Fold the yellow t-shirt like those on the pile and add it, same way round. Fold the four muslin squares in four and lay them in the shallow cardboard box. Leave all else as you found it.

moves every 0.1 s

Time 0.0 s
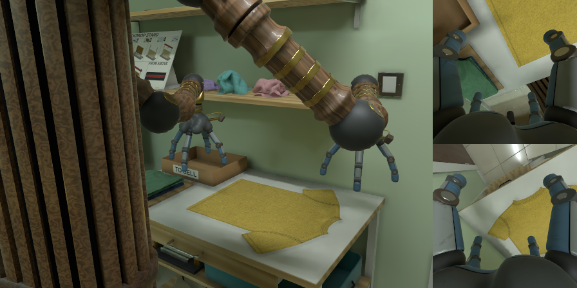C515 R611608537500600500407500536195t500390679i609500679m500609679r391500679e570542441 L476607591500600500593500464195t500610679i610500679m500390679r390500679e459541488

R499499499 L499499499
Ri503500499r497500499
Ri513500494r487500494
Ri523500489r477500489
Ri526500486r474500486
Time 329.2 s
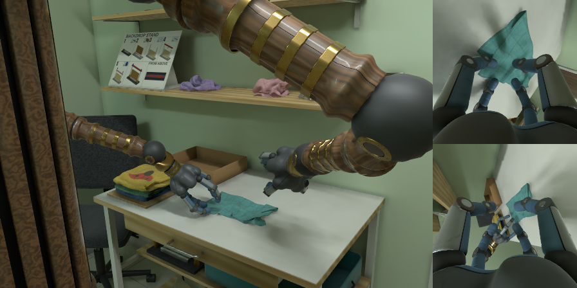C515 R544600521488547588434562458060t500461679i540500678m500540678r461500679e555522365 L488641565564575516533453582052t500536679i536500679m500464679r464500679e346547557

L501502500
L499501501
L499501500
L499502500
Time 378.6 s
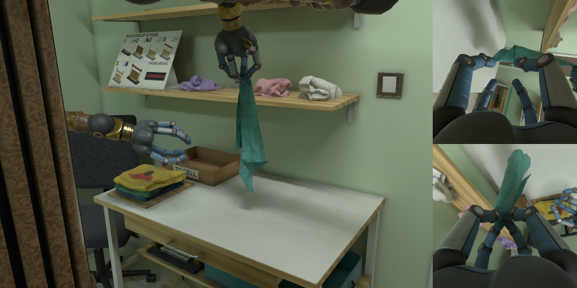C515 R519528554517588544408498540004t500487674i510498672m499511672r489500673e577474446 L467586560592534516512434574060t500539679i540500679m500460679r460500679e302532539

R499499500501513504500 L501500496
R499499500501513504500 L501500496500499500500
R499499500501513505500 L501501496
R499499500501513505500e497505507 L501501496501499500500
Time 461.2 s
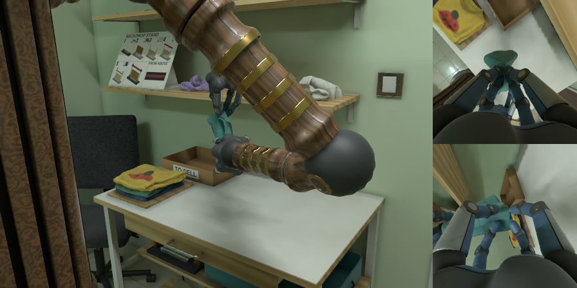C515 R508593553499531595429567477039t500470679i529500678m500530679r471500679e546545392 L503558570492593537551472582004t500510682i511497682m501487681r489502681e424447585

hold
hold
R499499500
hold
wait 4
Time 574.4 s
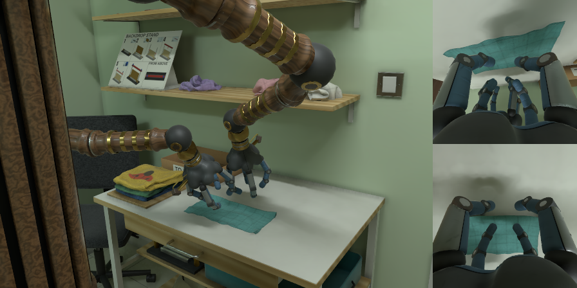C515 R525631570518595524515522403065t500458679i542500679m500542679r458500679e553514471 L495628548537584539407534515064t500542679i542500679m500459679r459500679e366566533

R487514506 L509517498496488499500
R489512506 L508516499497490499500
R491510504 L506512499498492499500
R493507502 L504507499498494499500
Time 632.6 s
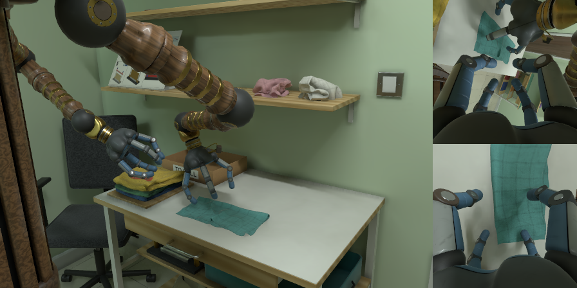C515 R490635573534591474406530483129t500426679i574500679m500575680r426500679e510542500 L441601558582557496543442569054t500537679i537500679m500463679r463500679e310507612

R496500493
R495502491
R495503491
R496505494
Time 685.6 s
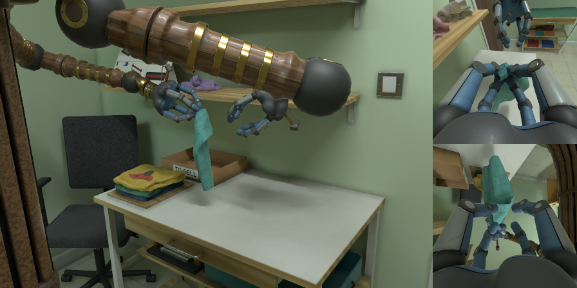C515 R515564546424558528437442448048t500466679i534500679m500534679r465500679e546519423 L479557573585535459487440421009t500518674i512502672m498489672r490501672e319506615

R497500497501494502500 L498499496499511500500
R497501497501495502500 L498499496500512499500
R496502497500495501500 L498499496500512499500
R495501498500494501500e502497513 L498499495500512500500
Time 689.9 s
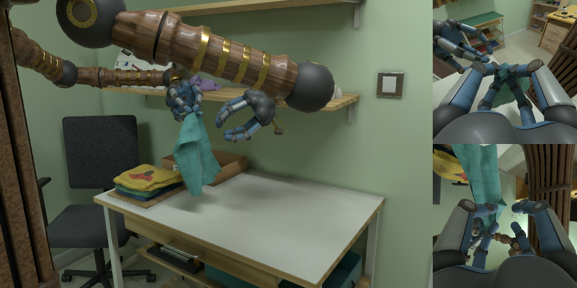C515 R503567546414551495468439428048t500466679i534500679m500534679r465500679e545522447 L476557563533534412436439453009t500518675i512502672m499489672r490500672e349524612

R489503512500496498500e499496524
R488503511501496499500e498497523
R487504510501496499500e497499522
R486504510500497499500
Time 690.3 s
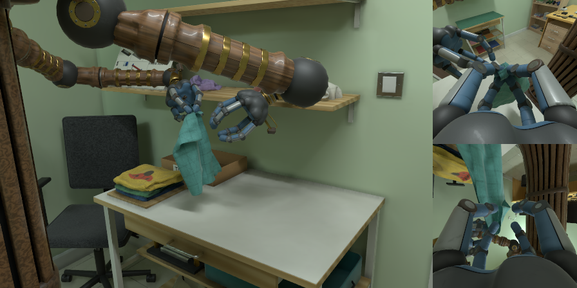C515 R498569551415552490472440425048t500466679i534500679m500534679r466500679e544521455 L476557563533534412436439453009t500518675i512502672m499489672r490500672e349524613

R486504509500498499500
R485504508
R485503506
R486502503
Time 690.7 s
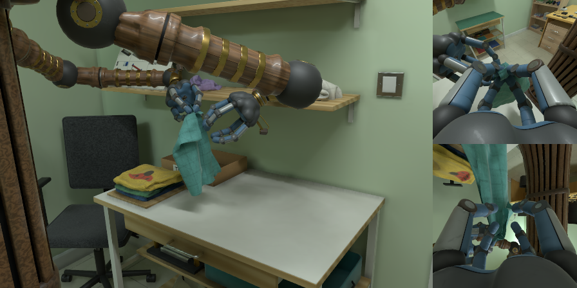C515 R492572555416553488473440425048t500466679i534500679m500534679r466500679e543523459 L476557563533534412436439453009t500518675i512502672m499489672r490500672e349524613

R487501499e499501503
R486501495e500501499
R486501493e499503496
R486501491e499505494
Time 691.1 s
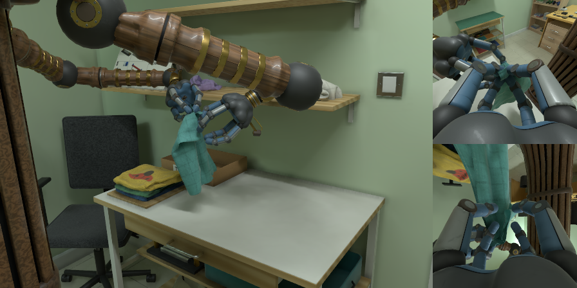C515 R486572554416553488472440425048t500466679i534500679m500534679r466500679e543523458 L476557563533534412436439453009t500518675i512502672m499489672r490501672e349524612

R488500490e500503494
R490499491e500503495 Lt500487493i482498489m501517490r515499490
R492498493r497502500 Lt500485491i479498486m502520487r518499487
R494499496
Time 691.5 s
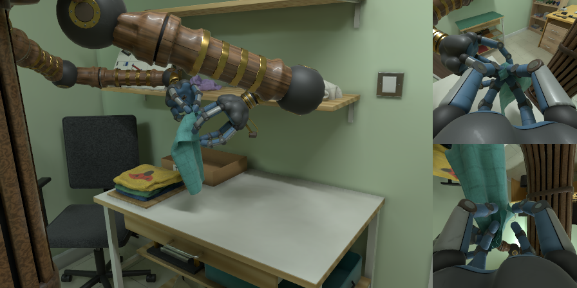C515 R483573550416553489472440425048t500466679i534500679m500534679r469499678e543525454 L476557563533534412436439453009t500518675i512503673m498489672r490501672e349524613

R496499498r495502501
Rr494503502
hold
Rr494503502
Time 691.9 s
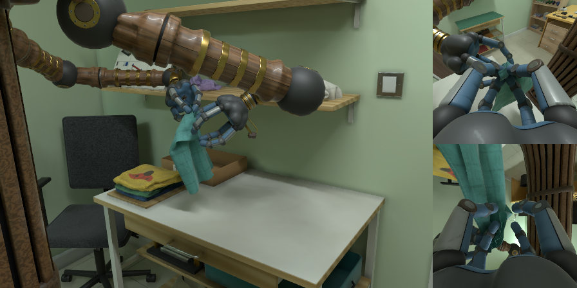C515 R482573550416553489472440425048t500466679i534500679m500534679r468499678e543525453 L476557563533534412436439453009t500518675i512503673m498490672r490501672e349524613

hold
Rr494503502
Rr493503501
Rr493504501
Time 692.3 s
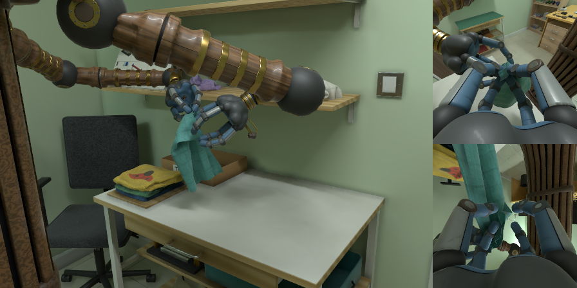C515 R482573550416553489472440425048t500466679i534500679m500534679r467499679e543525453 L476557563533534412436439453008t500518675i512503673m498490672r490501672e349524613

Lm502520487
hold
hold
hold
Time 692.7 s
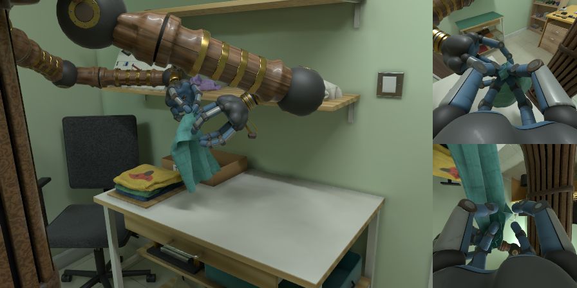C515 R482573550416553489472440425048t500466679i534500679m500534679r467500678e543525453 L476557563533534412436439453008t500518675i512503673m498490672r490501672e349524613

hold
Rr493503502
hold
hold
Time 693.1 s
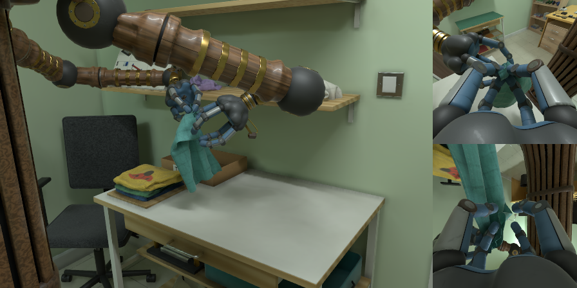C515 R482573550416553489472440425048t500466679i534500679m500534679r466500679e543525453 L476557563533534412436439453008t500518675i512503673m498490672r490501672e349524613

hold
hold
R497498500501500500500t500501500i499500500m500499500r494503502
R498498499501502501500r497501501
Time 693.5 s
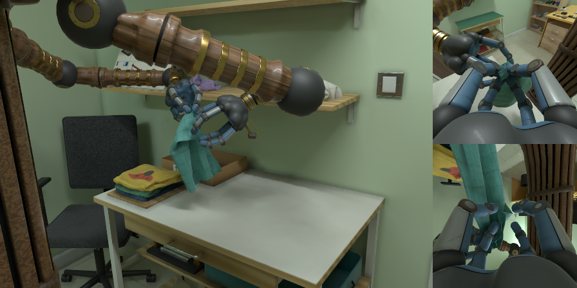C515 R482573550415552490472440425048t500466679i534500679m500534679r466500679e543526453 L476557563533534412436439453008t500518675i512503673m498490672r490501672e349524613

R498498499500503503500t500504499i494500498m500494498r504500499 Li478497486
R499498499500504504500t500501500i499500500m500499500r501500500
R499499499501505504500r501500500
R500499499501505504500i501500500m500501500 Lt500486492i481497488m502517489r516499490
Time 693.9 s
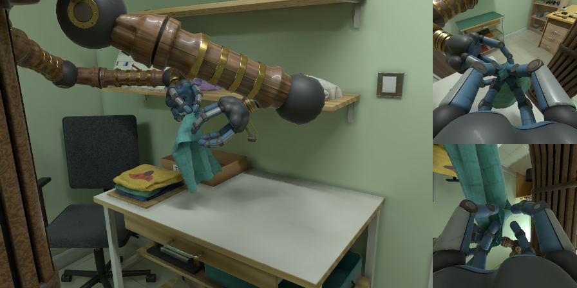C515 R482572550412547495471438427044t500468679i531500679m500532679r468500679e542530449 L476557563533534412436439453009t500518675i512503673m498490673r490501672e349524613

R500499499500505504500t500501500 Lt500492496i488497494m502510494r509499495
R499499499500505505500t500501500 Lt500496498i495497498m502504498r502499499
R499499499500504505500t500503499i495500499m500496499r505500499 Li494498497r503499498
R499499499500504503500t500506498i491500497m500491497r509500497e498504496 Lt500495498m502506497
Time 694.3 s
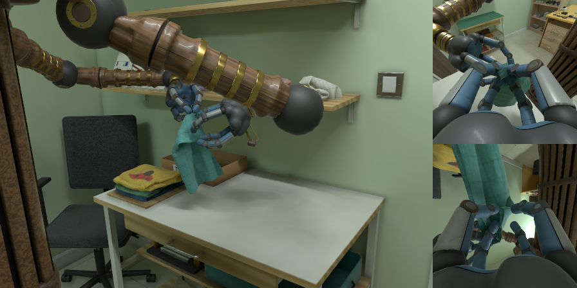C515 R482572550409541502470436430042t500469679i531500678m500531678r469500678e540534445 L476557563533534412436439453010t500518675i513502674m498488674r489501673e349524613

R499499499500503502500i491500497m500491497r509500497
R499499499500502502500i495500498m500495498r505500498
Ri499500500m500499500r501500500 Li493498497r505500498
Rt500499500i502500501m500502501r498500501
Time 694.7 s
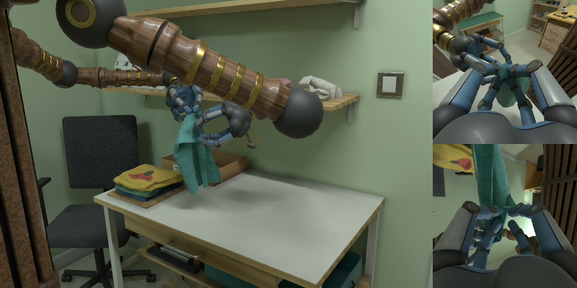C515 R482572550408538505469435431029t500475677i523500676m500524676r477500676e540535442 L476557563533534412436439453010t500518676i513502674m499488674r489500673e349524612

Rt500500501i501500501m500501501r499500501 Li492498496
Rt500503499i496500499m500496499r504500498 Lt500495497m501508496
Rt500508497i489500495m500489495r511500495
Rt500515493i479500489m500479489r521500489
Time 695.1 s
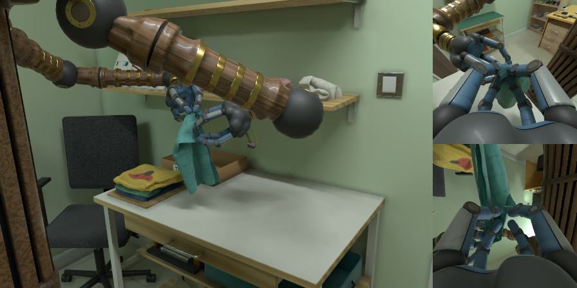C515 R482572550408538505469435431023t500478676i520500675m500520675r480500675e540535443 L476557563533534412436439453010t500518676i513502675m499488674r489500673e349524612

Rt500516491i478500486m500478486r522500486
Rt500513493i482500489m500482489r518500489
Rt500511494
Rt500511494m499484491
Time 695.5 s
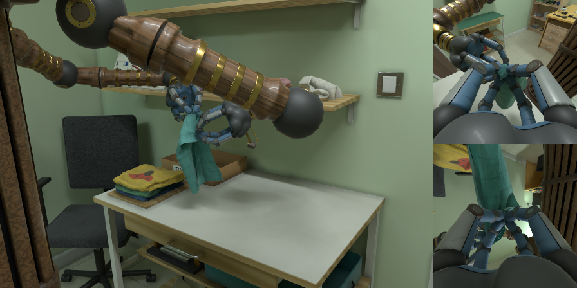C515 R482572550408538505469435431005t500486673i511501671m501511670r490497670e540535443 L476557563533534412436439453010t500517676i513502675m499488674r489500673e349524612

Ri482499489m499483490r515503490
Rt500512493r516503490
Rm499482489
Rt500513492i481500488r517504489
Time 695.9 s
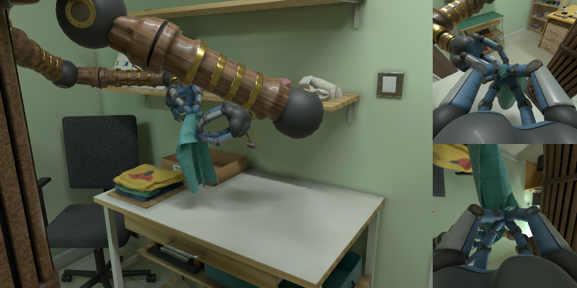C515 R482572550408538505469435431005t500486674i511500672m501511671r490496671e540535442 L476557563533534412436439453010t500517676i513502675m499488674r489500673e349524612

hold
Rm499481488
Ri480499487r518504488
Rt500514491
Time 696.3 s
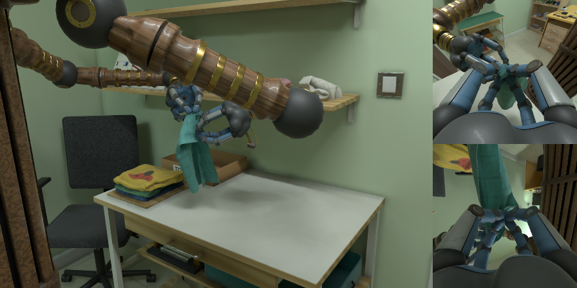C515 R482572550408538505469435431005t500486674i511500672m501510672r490496671e540535442 L476557563533534412436439453010t500517676i513502675m499488674r489500673e349524612

hold
Ri480500487
hold
Rm499481487
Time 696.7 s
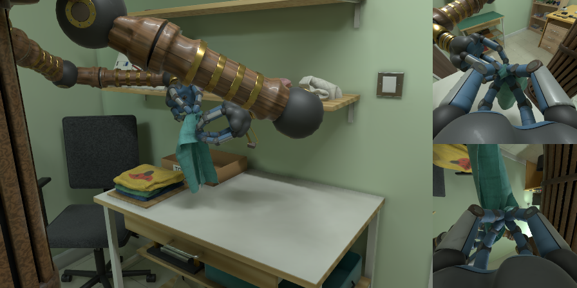C515 R482572550408538505469435431005t500486674i511500672m501510672r490496672e540535442 L476557563533534412436439453010t500517676i513502675m499488674r489500673e349524612

hold
hold
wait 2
R499500498
hold
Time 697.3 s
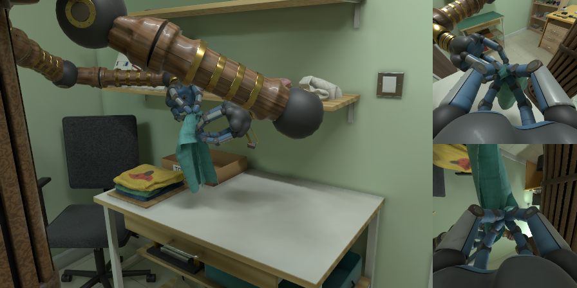C515 R482572550408538505469435431005t500486674i511500672m501510672r491496672e540535442 L476557563533534412436439453010t500517676i513502675m499488674r489500673e349524612

hold
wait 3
R501498500500502499500 L499499500500497500500
R502498500500504499500 L498499501500494500500
R502497499500506498500 L497499502500492500500
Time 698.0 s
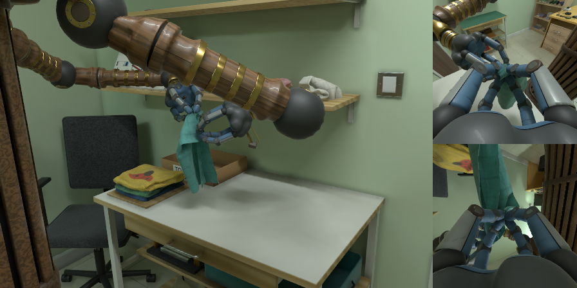C515 R483572550408539507467435432005t500486674i511500672m501510672r491496672e540535441 L477557563537534413438439450010t500517676i513502675m499488674r489500673e347524612

R503496499499508497500 L497499502501490500500
R504496500499509497500e502496487 L497498503501488500500
R504496501499509498500e502495487 L497498503500488499500t500494497i490498495m501510495r507500496
R504496501499509497500 L497499503500488499500t500495497i492498495m501508496r505500497
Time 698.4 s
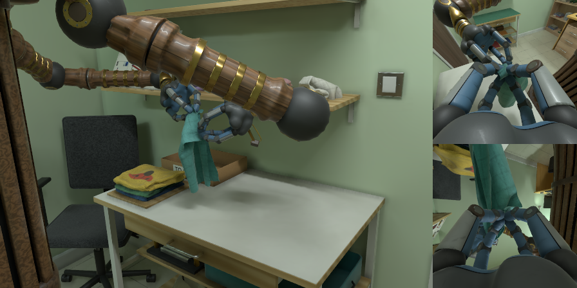C515 R485570551411543519456435438005t500486674i511500672m501510672r491496672e540534433 L476557565551534421447440440010t500517676i513502675m499488675r490500673e336525612

R504496502499509497500 L498499504500488500500
R504495502500509497500 L498498504500488500500
R504495502500509497500 L498498503500488500500
R503495501499509498500 L498498503500488500500
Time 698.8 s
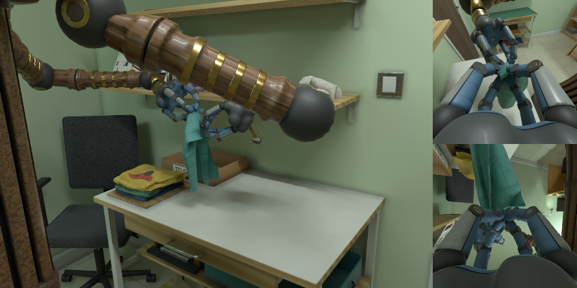C515 R487569552417547530445437445005t500486674i511500672m501511672r491496672e541532427 L476557567565534432460440431010t500517676i513502675m499488675r490500673e327525611

R503496502499509498500 L498499503500488500500e484493500
R503495502499509497500e503492491 L497499504500488500500
R503495502499508497500e503491492 L498499504500488500500
R503495502499508497500e502493492 L498499504500488499500
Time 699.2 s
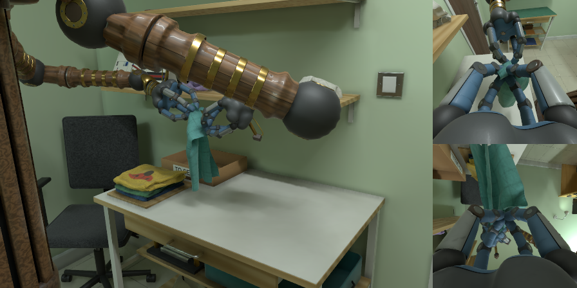C515 R489567554423551540436439454005t500486674i511501672m501511672r491496672e542530421 L476557569576534445473439425010t500517676i513502675m499488675r489500673e319520611

R503495503500509497500e502493492 L498499503500489500500
R501495503502508495500 L498498503500489501500
R502494503504506493500 L499498503500488501500t500493497i490498495m501510495r507500496
R502494503505505492500 L499498503500488501500
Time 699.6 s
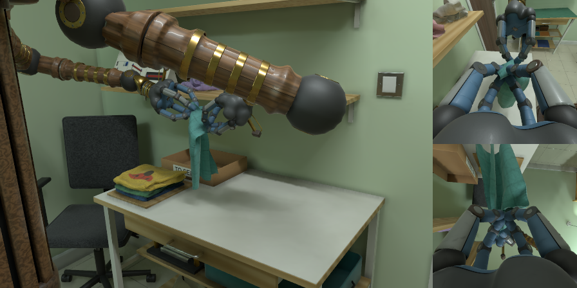C515 R491565556433555549426445461005t500486674i511501672m501511672r491496671e542526417 L476556571584535459487439422010t500517676i513502675m499488675r490500673e316508614

R502494504505505492500 L499498503500489501500i489498494m501510494r508500496
R501494504505505492500 L499498503500489501500t500490495i484498491m501515491r512500493
R501494504505505491500e504487495 L499498504500488501500t500487492i481498488m501519488r516500490e531437507
R502494504506506491500 L500498505500488501500t500485491i478499486m501522486r518500488
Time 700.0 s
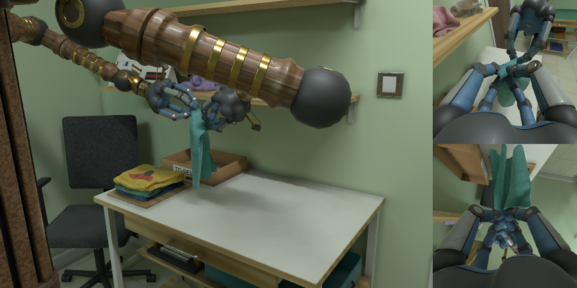C515 R492563559444559558417458463005t500486674i511501673m501511672r491496671e544521413 L477556574590536474502438421009t500517676i512501675m498488675r490500674e326480619

R501493505506506491500i479499486 L500498505500488501500t500483489i475499483m502525483r521500485
R500493505505505491500 L499498504500488501500t500482489i474499482m502526482r522500484
R500493505505505492500 L499498505501488502500
R501494505506505492500 L499498505500488502500r522500484
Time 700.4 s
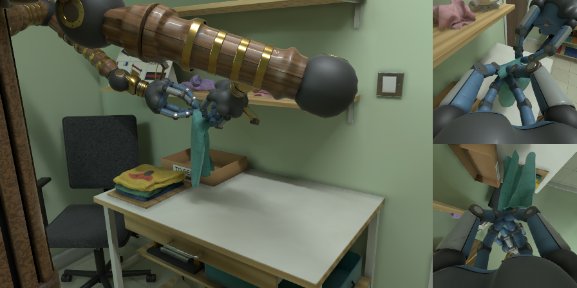C515 R494561562457560568410472467005t500486674i511501673m501511673r491496671e545517412 L477555577592538491518439423008t500516676i512501675m499488675r491500673e339463618

R501494505506505491500m499480486 L500498505500488501500i474499481
R501495505505505491500 L500499505500488501500t500486492i480499487m501520487r517500489e518492499
R500495505505506491500 L499499505500488502500t500492496i487499493m501512493r509500495e512501500
R500496506505505491500t500514491 L499499505500488502500t500494497i491499495m502509495r506500497e510503501
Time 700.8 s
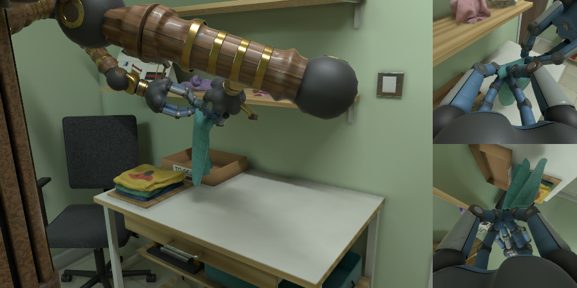C515 R495559564470558576405488472005t500486674i511501673m501511673r491497671e544519411 L477555580591540507533439428009t500517677i512501676m498488675r490500674e346459618

R501496506504505490500 L499499505498488501500i490499495e514500500
R501496506503505490500 L500499505497489500500
R501497506502504489500r518503488 L501499506496490500500m501510494
R501497506502504489500t500514491 L501499506495490501500i489498494r507500496
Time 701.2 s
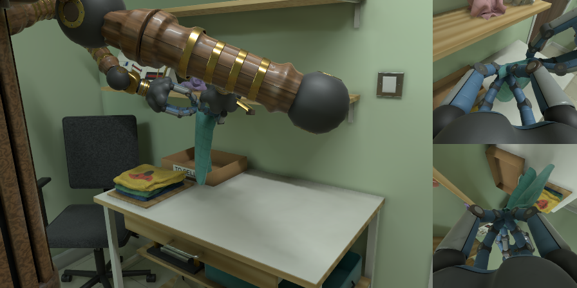C515 R496557568484558580402504478005t500486674i511501673m501511673r491497671e542525414 L478555583589542520544436437010t500517677i513502676m499488676r490500674e351460618

R501496506502504489500 L500499506495490501500
R500496506502504489500 L500499506496490500500
R500497506502504488500r519503487 L500499506496490500500
R501498506502504488500m499479485 L500499506495490501500
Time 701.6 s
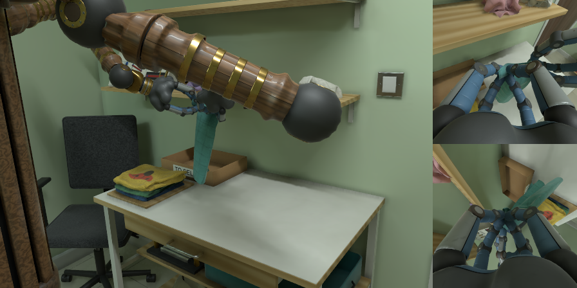C515 R498556571499557582404521484005t500486674i511501673m501511673r491497672e541531419 L478555586585544530553432450010t500517677i513502676m499488676r490500674e355460618

R501498506501505489500 L501499506495490501500t500491495i487498493m501512493r509500495
R501498506501505489500t500514491 L501499507496490500500t500489494i484498490m501515491r512500493
R501498506502504489500 L501499507496490500500t500487492i481498487m501518488r515500490
R501498505502503490500 L501498507496490500500t500484491i478498485m501521486r518500488
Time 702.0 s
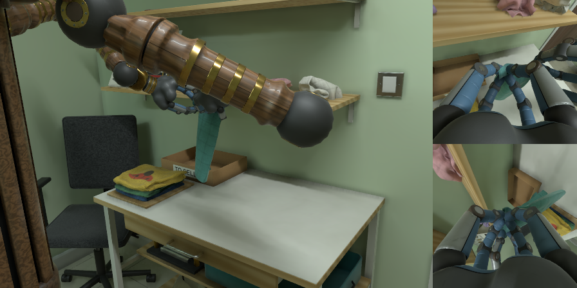C515 R499555575514553583408537491005t500487674i511501673m501511673r491497672e539535426 L479555589579547538560429463009t500517677i513502676m499488676r490501674e359462617

R501499504501503491500t500514491 L500498506496491501500t500482489i475498482m501524483r521499485
R500500503501503493500 L499499505497494501500t500480488i472498480m501527481r523500483
R501500501501502495500 L499499505498495500500r523500483
R500499500500501497500t500514491m499478485
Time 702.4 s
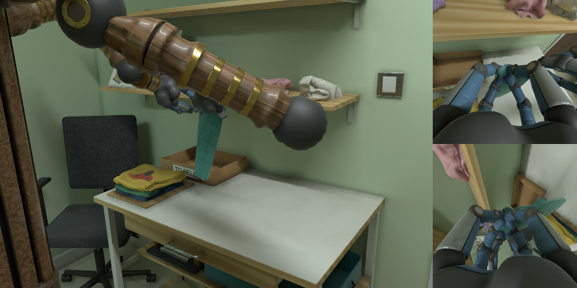C515 R500555577522550584412547495005t500487674i511502673m501512673r490498672e538538431 L480555591575550543564428473008t500516677i512501676m499488675r491500674e361462617

hold
R500500498
Ri478498485
hold
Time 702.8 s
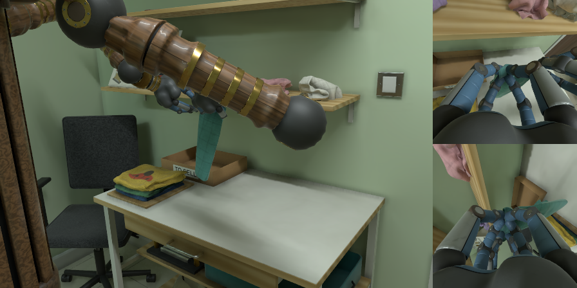C515 R500555577523550584412548496005t500487674i511502673m501512674r490498672e538538431 L480555592575550544564428474008t500516677i512501676m499488676r491500674e362462617

hold
Rt500515490r520502486
hold
hold
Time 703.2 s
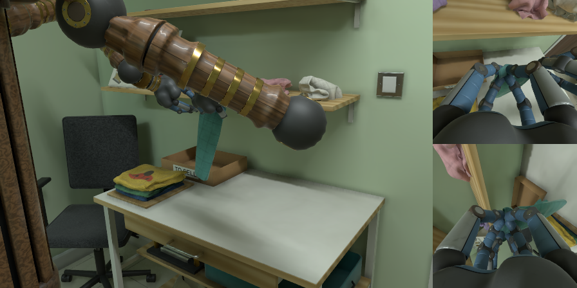C515 R500555577523550584412548496005t500487674i511502673m501512674r490498672e538538431 L480555592575550544564428473008t500516677i512501676m499488676r491500674e362462617

hold
hold
hold
hold
hold
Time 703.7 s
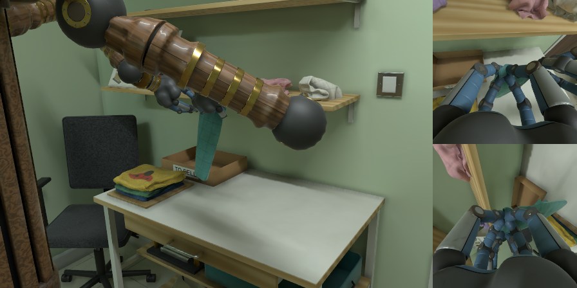C515 R500555577523550584412548496005t500487674i511502673m501512674r490498672e538538431 L480555592575550544564428473008t500516677i512501676m499488676r491500674e362462617

hold
hold
R497498500 L495499504
R492496503 L491499507
R487495507 L486500511
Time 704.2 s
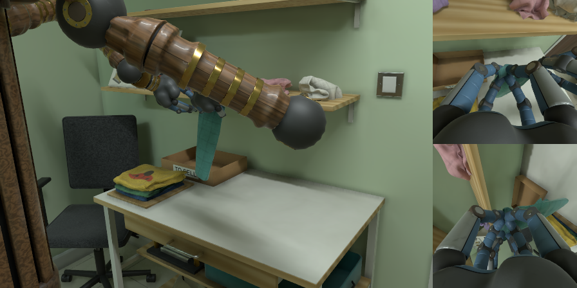C515 R498554578523550584412548496005t500487674i511502673m501512674r490498672e538538434 L479555593575550544564428473008t500516677i512501676m499488676r491500674e360462617

R484493510 L482500514
R483492511 L482500514500500499500
R483492511 L482500515
R484493511500499501500 L482500514500500500500
